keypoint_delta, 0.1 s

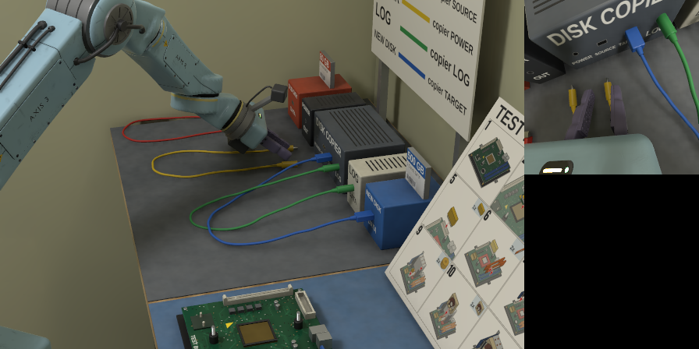R 28 686 1356, 77 64 5, 7 0 -100, 25. Camera 723, -1 47 88, 100 1 0

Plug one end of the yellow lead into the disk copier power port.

R506516499500500502500500502
